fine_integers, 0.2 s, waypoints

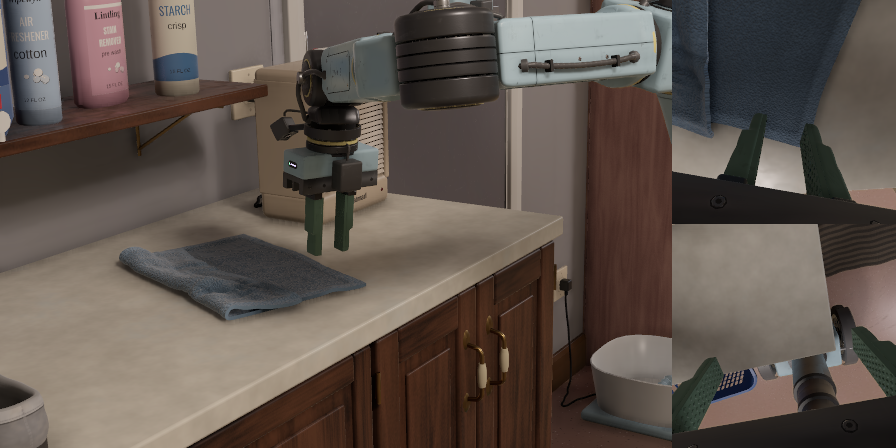R 421 22 1056, 0 0 -100, 0 -100 0, 110. L 399 392 898, 7 3 -100, -32 -94 -5, 30. Camera -421 1465 1294, 58 -77 -27, -80 -59 -4
42117,2201,105554,-31414,1,4,11000,39908,39168,89785,-30584,5138,-1039,3019

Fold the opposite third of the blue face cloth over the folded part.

42119,2213,105531,-31413,3,1,11000,39171,36966,88387,-30951,5319,-971,3019
